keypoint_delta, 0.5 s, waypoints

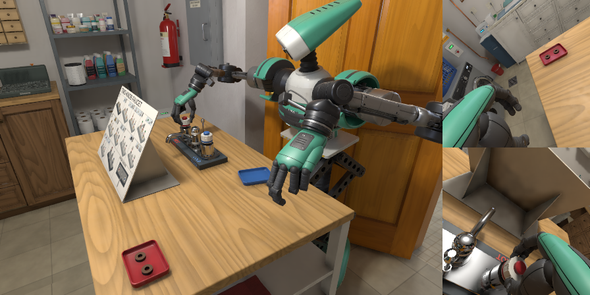R -166 411 1143, -1 100 -2, -89 -2 -45, 31, tips 16 25 124, 24 70 125, 6 72 124, -10 43 56, -22 42 51. L 129 347 501, -1 100 0, 75 0 67, 40, tips 14 -19 124, 24 -74 125, 7 -74 125, -10 -40 66, -21 -39 59. Base. Camera 519, -1 43 90, 100 3 0

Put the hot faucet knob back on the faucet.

R498494501489500493516501507t504537484i498483495m499482494r500500500l501500501 L499501500500501500500501500t500500500i500500500m500500500r500500499l500500500 B500500500
